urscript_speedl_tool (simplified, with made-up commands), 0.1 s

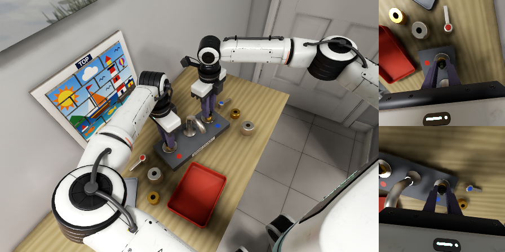R 35 593 497, 0 100 0, 64 0 77, 24. L -109 593 372, 0 100 0, -65 0 76, 24. Base. Camera 660, -5 81 59, 100 6 0

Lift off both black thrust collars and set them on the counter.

right: speedl(in_tool([0.000, 0.000, -0.060, 0.00, 0.00, 0.00]), a=5)
right: rq_move(254)
left: speedl(in_tool([0.000, 0.000, -0.070, 0.00, 0.00, 0.00]), a=5)
left: rq_move(254)
set_base([0.000, 0.000, 0.00])
